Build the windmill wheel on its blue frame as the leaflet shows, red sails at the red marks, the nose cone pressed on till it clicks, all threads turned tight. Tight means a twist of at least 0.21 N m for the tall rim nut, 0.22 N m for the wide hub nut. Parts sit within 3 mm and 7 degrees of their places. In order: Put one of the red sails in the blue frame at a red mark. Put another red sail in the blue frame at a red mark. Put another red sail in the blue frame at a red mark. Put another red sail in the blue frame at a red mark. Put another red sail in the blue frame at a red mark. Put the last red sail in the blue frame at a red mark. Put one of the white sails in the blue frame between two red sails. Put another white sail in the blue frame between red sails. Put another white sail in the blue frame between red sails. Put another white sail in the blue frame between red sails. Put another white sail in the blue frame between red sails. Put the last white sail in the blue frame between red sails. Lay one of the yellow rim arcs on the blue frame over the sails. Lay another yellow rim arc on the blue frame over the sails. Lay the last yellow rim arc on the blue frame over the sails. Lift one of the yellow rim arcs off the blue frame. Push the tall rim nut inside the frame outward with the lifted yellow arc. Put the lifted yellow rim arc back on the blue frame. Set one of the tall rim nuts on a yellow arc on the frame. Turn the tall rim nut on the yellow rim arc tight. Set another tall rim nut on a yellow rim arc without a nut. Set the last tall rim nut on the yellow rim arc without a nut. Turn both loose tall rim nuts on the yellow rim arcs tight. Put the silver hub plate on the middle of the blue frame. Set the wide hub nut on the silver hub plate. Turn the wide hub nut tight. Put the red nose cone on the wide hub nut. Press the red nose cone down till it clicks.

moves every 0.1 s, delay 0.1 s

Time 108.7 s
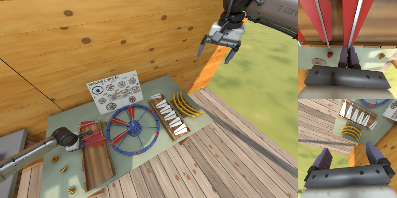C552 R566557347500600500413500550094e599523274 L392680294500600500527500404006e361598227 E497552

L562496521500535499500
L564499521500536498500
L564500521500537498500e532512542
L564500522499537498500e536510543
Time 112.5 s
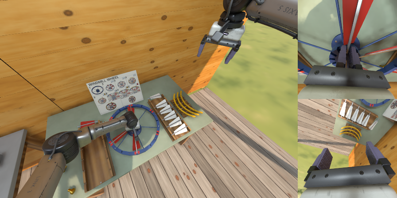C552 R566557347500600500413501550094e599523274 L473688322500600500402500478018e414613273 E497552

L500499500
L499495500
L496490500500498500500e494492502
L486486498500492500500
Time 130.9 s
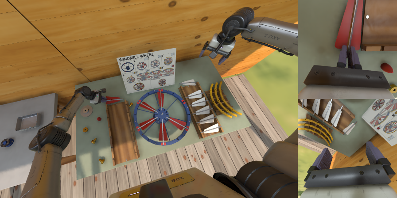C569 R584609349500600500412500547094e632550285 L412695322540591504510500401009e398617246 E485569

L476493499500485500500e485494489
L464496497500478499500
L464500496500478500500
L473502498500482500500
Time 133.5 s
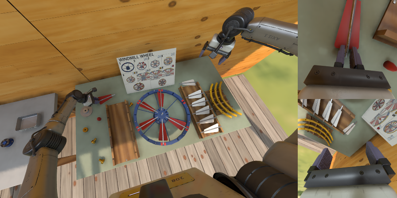C569 R584610349500600500412500547094e632550285 L397696320537592514539498408017e393617242 E485569

L502458487495532503500
L503449483493543505500e482469505
L503445480492550507500e483465507
L501444480493552509500e484465507
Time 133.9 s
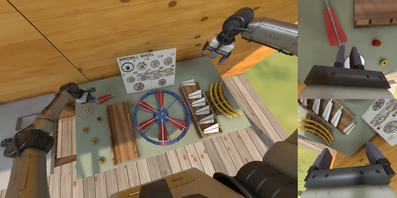C569 R584610349500600500412500547094e632550285 L397680314533594491494492400017e388609242 E485569

L500451480494553510500
L500461481496553511500
L500475483498554511500
L500488484500554511500
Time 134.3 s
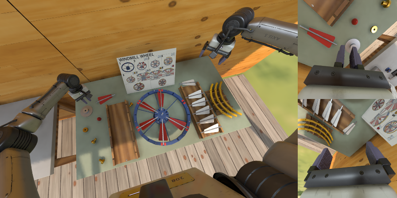C569 R584609349500600500412500547094e632550285 L398661306498596471425479437017e381595242 E485569

L500497485502554510500e489487492
L501502486504553510500e487488487
L501503488506553509500e485490482
L503505488507553507500e483492476
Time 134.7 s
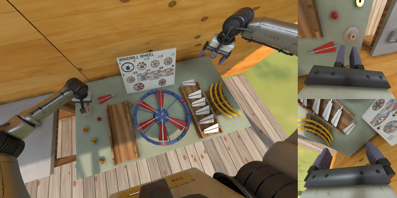C569 R584609349500600500412500547094e632550285 L398661300467594490405468504017e376591237 E485569

L504505489508552506500e483492474
L505505490509550504500
L505504492508542502500
L504503494505530501500
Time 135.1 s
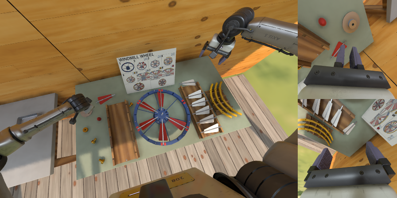C569 R584609349500600500412500547094e632550285 L400663296467591525431458559017e369588226 E485569

L502501497503517500500
L501500499502507500500
hold
hold
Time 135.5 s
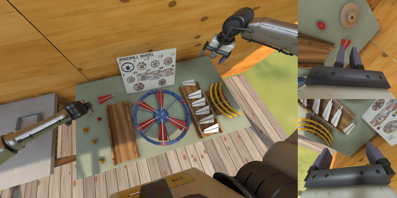C569 R584609349500600500412500547094e632550285 L400663295471590533441456568017e367587222 E485569

hold
B501500495
B506500482
B513501464
B520501448
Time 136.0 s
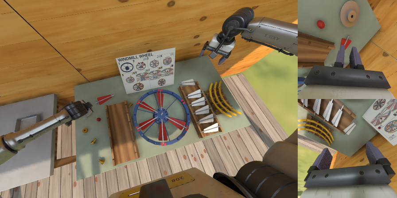C569 R584610349500600500412500547094e632550285 L400663295471590533441456567017e367587222 E485569

B524501438
B525502436
B522503441
B517503454
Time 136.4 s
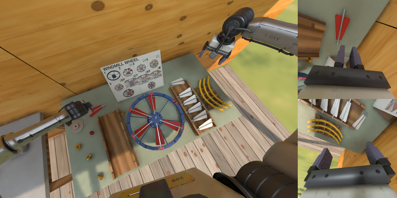C569 R584609349500600500412500547094e633550283 L400663295471590533440456567017e367587226 E485569

B510503473
hold
hold
hold
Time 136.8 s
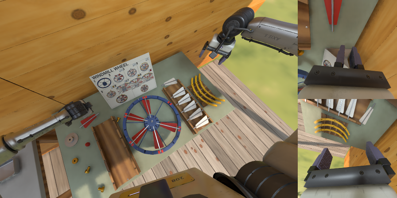C569 R584609349500600500412500547094e632550285 L400663295470590533440456567017e368587222 E485569

hold
hold
hold
hold
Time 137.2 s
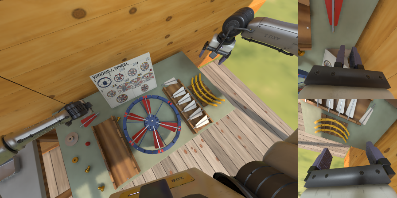C569 R584609349500600500412500547094e632550285 L400663295471590533440456567017e367587222 E485569

L501509500500500500497
L502520499
L503537497
L504549497
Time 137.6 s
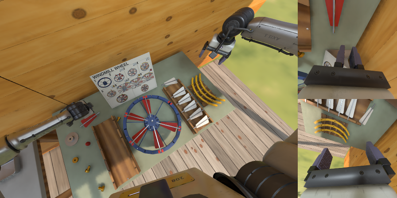C569 R584609349500600500412500547094e632550285 L401667295471590533440456567017e368589223 E485569

L505555496
L505551497e514525509
L504538497
L502524499
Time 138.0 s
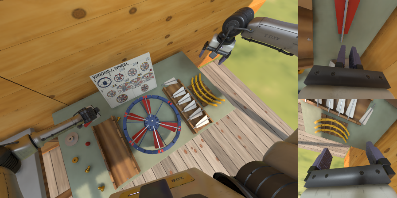C569 R584609349500600500412500547094e632550285 L402690294471590533440456567014e374602227 E485569

L500512499
hold
hold
hold
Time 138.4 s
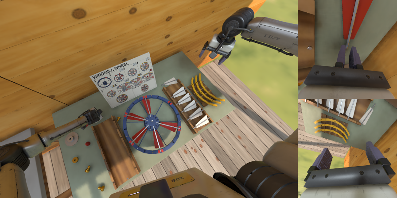C569 R584610349500600500412500547094e632550285 L403694294471590533441456567014e375604227 E485569

L499504502500501499500
L498509503
L497513504
L497512504
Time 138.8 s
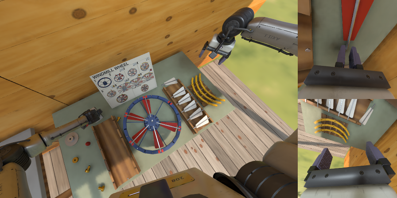C569 R584610349500600500412500547094e632550285 L402697295472590533441457568014e376605228 E485569

L497509504
L498506503
L499504502
hold
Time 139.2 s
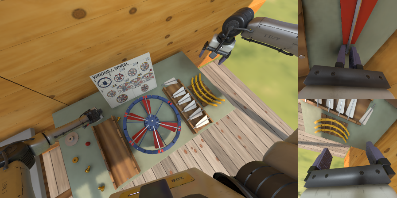C569 R584610349500600500412500547094e632550285 L401700296472590533441456568014e378607229 E485569

hold
L500501500500500499486
hold
hold
hold
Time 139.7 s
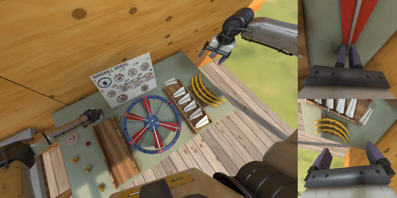C569 R584610349500600500412500547094e632550285 L401700296472590533440457568014e378606229 E485569

hold
hold
L500501500
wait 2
L500496500
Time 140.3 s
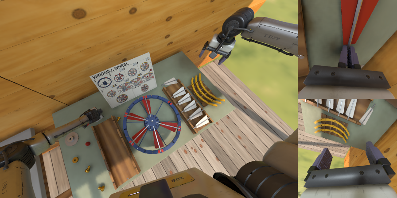C569 R584610349500600500412500547094e632550285 L401700296472590533440457568006e378607229 E485569

L501489500500501500500
L507476500500506500500
L516466499499513500500e489478499
L532461498497524499500
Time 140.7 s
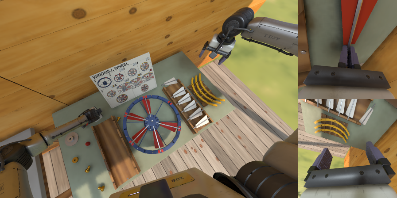C569 R584610349500600500412500547094e632550285 L402695296473590534443457570006e376604228 E485569

L546461497495534498500
L556463496494541498500
L559464495493544499500
L561465494493545500500e507473528
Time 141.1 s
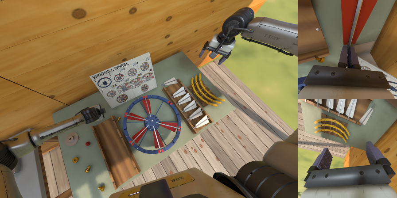C569 R584610349500600500412500547094e632550285 L422678294493593536484463592006e373592232 E485569

L561466493493545501500
L561471493494547503500
L563477492494549504500
L566487492494550505500
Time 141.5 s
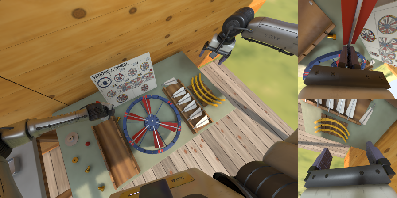C569 R584609349500600500412500547094e632550285 L446665291511596526544472585006e380581246 E485569

L567494492495551506500
L567498492497552507500
L566499491498553507500e562486549
L566499491499553508500
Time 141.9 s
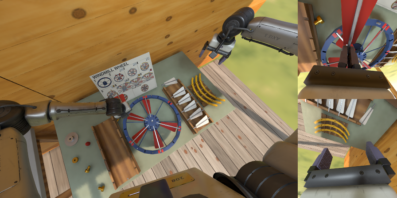C569 R584609349500600500412500547094e632550285 L473663288515598509592483535006e401576267 E485569

L565500493501552508500
L561506493503549507500
L555512494503544505500
L546521495503537504500
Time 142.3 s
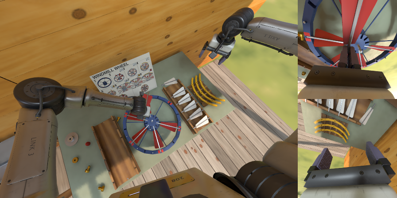C569 R584610349500600500412500547094e632550285 L499665285507600502593494465006e430575280 E485569

L537526496503530503500
L526524497503521502500
L516516499502513501500
L507508500501506500500
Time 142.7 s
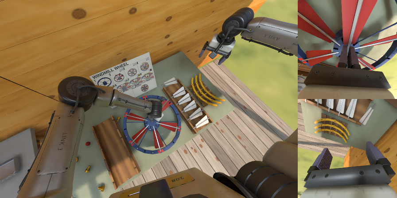C569 R584610349500600500412500547094e632550285 L512673284504600503575499434006e443580282 E485569

hold
hold
hold
L499506502507499506500e508509499
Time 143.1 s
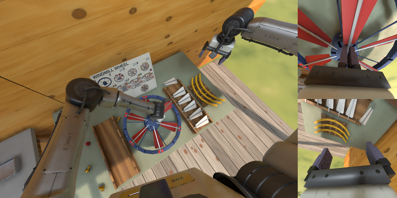C569 R584610349500600500412500547094e632550285 L514675284504600503571499430006e445582282 E485569

L499511503512498512500e514519497
L500513501510498510500e511523496
L500511500e503519496
L499510500e497516496
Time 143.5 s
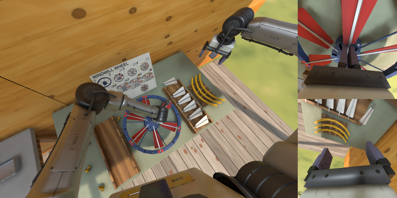C569 R584609349500600500412500547094e632550285 L514679284492599515572516432006e449589281 E485569

L499507500e496513496
L500505499e495512496
L499503499e494511496
L498502499499500501500e497509497
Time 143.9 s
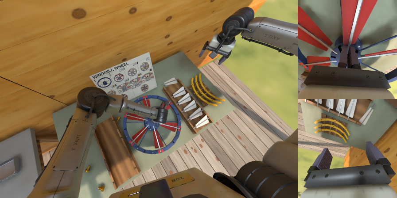C569 R584609349500600500412500547094e632550285 L513682284492599515572516432006e447593279 E485569

L499501500498500502500e501503499
L499501500497500503500
L499501500
L499501500499500501500
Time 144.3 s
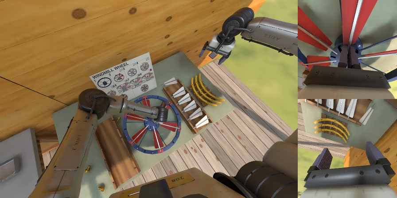C569 R584610349500600500412500547094e632550285 L513682284490599512571516432006e447595279 E485569

hold
hold
R500500500500500500460 L499501500500500501512
R500500500500500500460
R500500500500500500460
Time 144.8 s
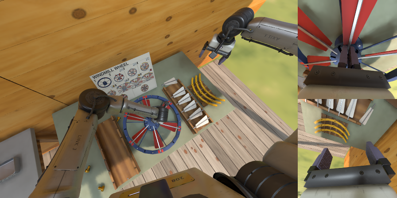C569 R584610349500600500412500547091e632550285 L513682284489599512571516431006e448595279 E485569

R499500500500500500460
R499500500500500500460
R501500499500500500460
R501500499500500500460
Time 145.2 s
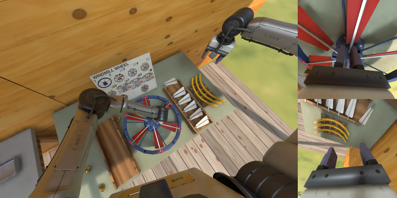C569 R583610350500600500412500547060e632550285 L513682285488599512571517431017e448595279 E485569

R500500499500500500462
hold
hold
hold
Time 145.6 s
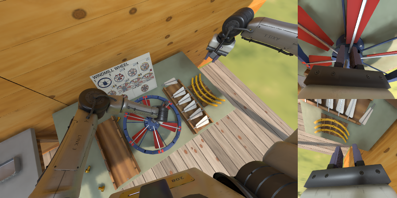C569 R583610349500600500412500547024e632550285 L513682285488599512571517431017e448595279 E485569

hold
R501501498500501500500 L503501497
R501506493500508500500 L503497497
R501512486500517500500 L502490497
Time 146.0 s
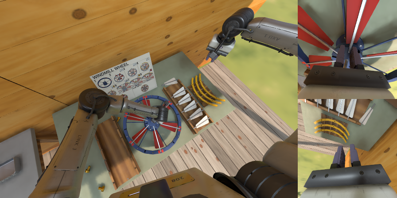C569 R584610349500600500412500548017e632550285 L513682284488599512571516431018e448595279 E485569

R500523476500531500500 L496475498499498500500
R499531466500543500500 L490461499499496500500
R499538459500551500500e518520482 L481452496499493499500
R499539457500555501500 L472450493500490499500
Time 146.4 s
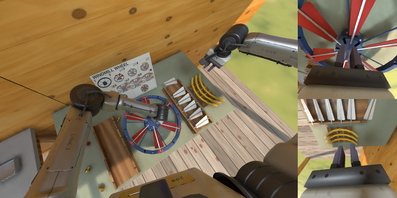C569 R584621336501600501452500588017e638555279 L510668283489599510575515435018e441586281 E485569

R499540456500557501500 L461458491499486499500
R499539456500557501500 L453469489499483499500
R500540456499556500500 L445484487498480498500
R499540456499556500500 L439494485498477498500e438492477
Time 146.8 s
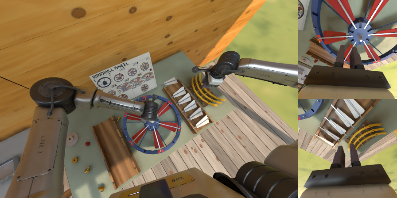C569 R583637318500600500529500596017e644563272 L491654279489599507588513453018e421576277 E485569

R499540457500556500500 L436500484498476498500e438494471
R499539457500556500500e507516487 L436501485499476498500
R500539457500556501500e506517489 L437501485499477498500
R499538458500555501500 L438501485499477498500
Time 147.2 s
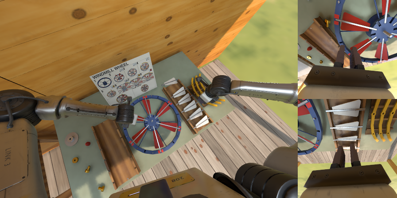C569 R583654300500600500588500547017e647569267 L466654272492600502598509485018e395575263 E485569

R499537459500554500500 L438500485500477498500
R499537459500553500500 L438501485500476498500
R499537458500553500500 L437500485500476498500
R500537459500553500500 L437501485500476497500
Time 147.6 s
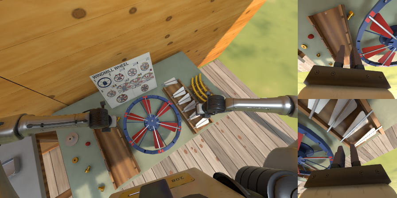C569 R583667286500600500599500483017e647574266 L443654267494600500599506514018e378574246 E485569

R500535461500551500500e494517506 L437500485501477497500
R500533464500547500500e494519505 L438500486501477498500
R499525472500537500500e496519500 L443500487501479499500
R500517481499526500500e499517495 L450501489501481499500
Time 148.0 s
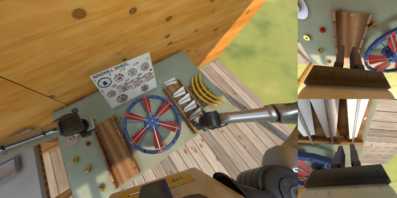C569 R583683269500600500561500421017e645584268 L415654260499600500587501549018e362571211 E485569

R501508491500514500500 L463500491500486499500
L476500495500491499500
R500500500 L488500498
hold
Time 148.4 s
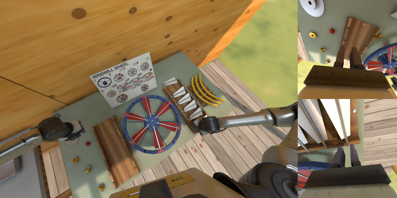C569 R583685267500600500551500414017e645586267 L404654257501600500579500561018e360570199 E485569

R500500500
L501500500500499500500
hold
hold
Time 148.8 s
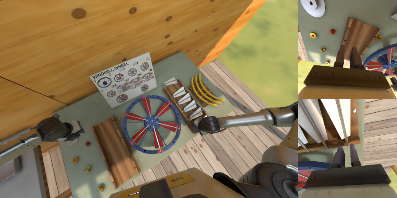C569 R583685267500600500551500414017e645586267 L404654257501600500579500562018e360570199 E485569

R500506500
R500511500499500501500
R500515500e497511499
R500516499e498513497
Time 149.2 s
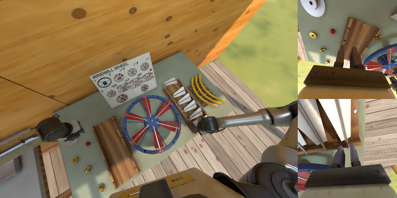C569 R583689267499600500551500414017e644588267 L404654257500600500579500562018e360570199 E485569

R501513499e498511497 L500500500
R500508500e499507498
R500504501
hold
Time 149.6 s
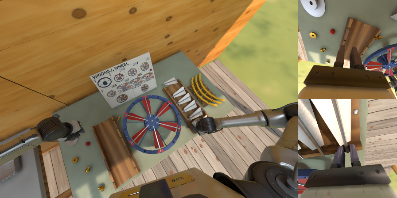C569 R583692266499600499551500414017e644591266 L404654257501600500579500562018e359570199 E485569

hold
hold
R500501500500500500483
hold
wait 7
